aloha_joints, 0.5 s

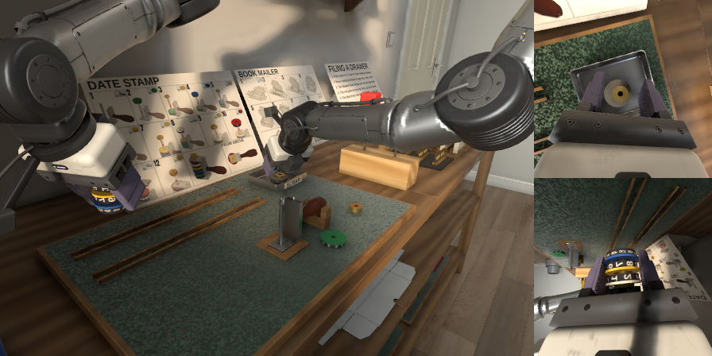R joints 63 14 -84 44 75 -104 4, 561 -201 979, -49 -25 -84, 46 -89 0, 46. L joints 29 -12 -103 75 46 -43 158, 122 -287 877, -27 -58 -77, -91 42 1, 54. Torso joints 550. Base. Camera 719 208 1157, -69 -62 -37, -67 74 1
[0.504, -0.204, -1.804, 1.310, 0.800, -0.744, 2.750, 0.57, 1.098, 0.239, -1.471, 0.764, 1.301, -1.808, 0.076, 0.48, 0.550, 0.000, 0.000, 0.000]

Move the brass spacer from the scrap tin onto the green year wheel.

[0.508, -0.207, -1.812, 1.305, 0.799, -0.735, 2.759, 0.23, 1.098, 0.239, -1.471, 0.763, 1.301, -1.809, 0.075, 0.40, 0.550, 0.000, 0.000, 0.000]
